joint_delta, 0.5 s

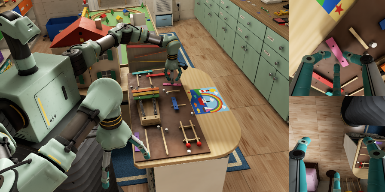R joints 103 36 -77 111 -121 132 120, 427 -148 298, 0 0 -100, 0 100 0, 142, tips 0 -82 147, 71 41 147, -71 41 147. L joints 98 83 -121 66 -103 83 -122, 354 691 43, 0 0 -100, 19 -98 0, 36, tips 0 26 146, 23 -13 147, -22 -13 147. Torso joints 338. Base. Camera 701 -541 863, -33 74 -59, 93 35 -7

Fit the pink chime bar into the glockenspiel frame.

L477496498493523472504501t500501500 B500500500
